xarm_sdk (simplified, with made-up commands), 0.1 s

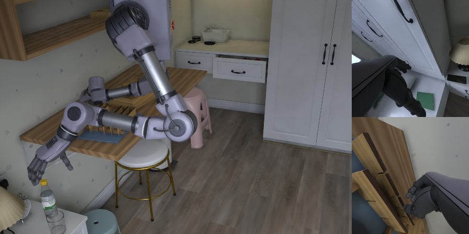R 373 -413 977, -15 -57 -81, 98 -21 -4, 15, tips 15 32 124, 22 62 125, 5 61 125, -11 40 66, -27 37 59. L 306 367 1100, 7 -2 -100, -86 -51 -5, 96, tips 15 12 123, 26 -105 124, 5 -106 125, -16 -106 122, -40 -102 103. Base. Camera -145 1328 1757, 4 -90 -44, -100 -2 -4
right.set_servo_cartesian([372.8, -413.3, 977.1, -177.5, 36.0, 79.3])
right.set_gripper_position(133)
right.move_thumb(15.3, 31.8, 124.5)
right.move_index(21.8, 62.2, 125.2)
right.move_middle(5.0, 61.5, 125.2)
right.move_ring(-11.3, 39.6, 66.1)
right.move_little(-27.0, 37.4, 59.3)
left.set_servo_cartesian([306.0, 367.4, 1099.6, -177.2, -2.8, -59.1])
left.set_gripper_position(850)
left.move_thumb(15.0, 12.0, 123.1)
left.move_index(25.9, -105.4, 124.4)
left.move_middle(5.0, -106.2, 125.3)
left.move_ring(-16.1, -106.3, 121.7)
left.move_little(-39.7, -102.0, 103.2)
base.move(0.0, 0.0, 0.0)

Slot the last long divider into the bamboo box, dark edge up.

right.set_servo_cartesian([372.8, -413.4, 974.1, -177.5, 36.0, 79.3])
right.set_gripper_position(137)
right.move_thumb(15.4, 31.7, 124.5)
right.move_index(21.5, 62.6, 125.3)
right.move_middle(5.0, 61.5, 125.1)
right.move_ring(-11.3, 39.5, 66.2)
right.move_little(-26.9, 37.5, 58.6)
base.move(-0.1, -0.1, 0.0)
